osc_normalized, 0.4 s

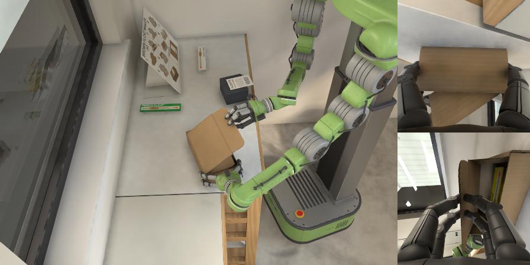R 476 -31 170, 99 -1 -17, -17 0 -99, 0, tips 18 -7 147, 18 6 146, -18 6 146, -18 -7 147. L 571 104 47, 0 -85 -53, 100 0 -1, 126, tips 18 78 143, 18 -81 142, -18 -81 140, -18 80 142. Base. Camera 828 910 1302, -15 -63 -76, -95 31 -8

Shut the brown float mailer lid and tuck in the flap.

[0.122, -0.001, -0.159, -0.003, -0.432, 0.010, 1.00, 0.000, 0.000, -0.007, 0.000, 0.005, 0.008, 0.000, 0.004, 0.006, 0.000, 0.005, -0.009, -0.001, -0.002, 0.001, 0.000, 0.000, 0.000, -1.00, -0.001, -0.030, 0.008, 0.000, 0.026, 0.006, 0.000, 0.023, 0.008, 0.000, -0.042, 0.008, 0.000, 0.000, 0.000]
